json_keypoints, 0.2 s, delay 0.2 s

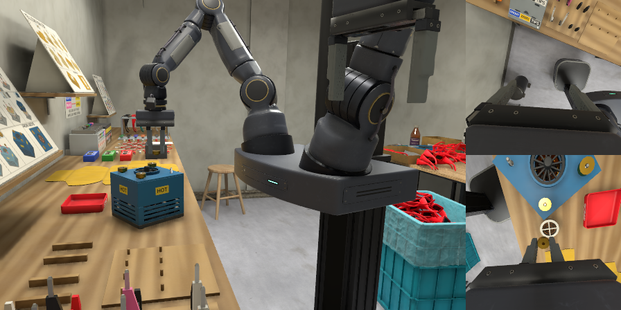R 366 -295 165, 0 0 -100, 95 -31 0, 23. L 299 439 343, 0 0 -100, 0 -100 0, 110. Base. Camera 654 744 337, -46 -87 -17, -88 47 2
{"right": {"points": [366.8, -295.6, 285.3, 346.0, -288.3, 165.3, 387.0, -301.8, 165.2]}, "left": {"points": [299.4, 438.6, 463.0, 299.2, 373.6, 343.0, 299.1, 503.6, 343.0]}, "base": [0.0, 0.0, 0.000]}

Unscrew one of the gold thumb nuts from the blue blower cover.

{"right": {"points": [365.0, -336.1, 244.9, 352.9, -327.2, 124.8, 377.6, -344.8, 124.9]}, "left": {"points": [299.2, 438.4, 463.2, 299.1, 373.4, 343.2, 299.1, 503.4, 343.2]}}
